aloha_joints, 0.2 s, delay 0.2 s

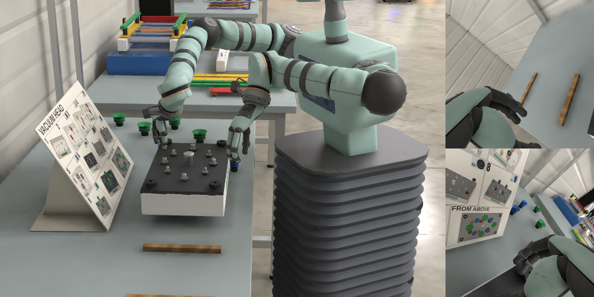R joints 114 21 -107 66 -123 125 -72, 551 -70 125, 0 -1 -100, -2 -100 1, 38, tips 13 12 104, 20 67 105, 6 59 103. L joints 90 83 -66 127 110 -122 144, 473 292 217, 0 0 -100, -77 -64 0, 38, tips 13 -14 105, 20 -65 106, 5 -65 105. Torso joints 217. Base. Camera 1005 1497 750, -35 -86 -37, -93 38 0
[1.573, 1.451, -1.155, 2.216, 1.922, -2.128, 2.510, 0.47, 0.013, -0.014, 0.105, 0.020, -0.065, 0.106, 0.005, -0.065, 0.105, 1.992, 0.372, -1.866, 1.150, -2.141, 2.180, -1.261, 0.47, 0.013, 0.012, 0.104, 0.020, 0.067, 0.105, 0.006, 0.059, 0.103, 0.217, 0.000, 0.000, 0.000]

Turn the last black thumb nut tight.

[1.571, 1.457, -1.153, 2.219, 1.921, -2.124, 2.507, 0.47, 0.013, -0.014, 0.105, 0.020, -0.065, 0.106, 0.005, -0.065, 0.105, 1.977, 0.459, -1.820, 1.317, -2.185, 2.201, -1.179, 0.57, 0.012, 0.012, 0.104, 0.020, 0.067, 0.105, 0.006, 0.075, 0.106, 0.217, 0.000, 0.000, -0.001]
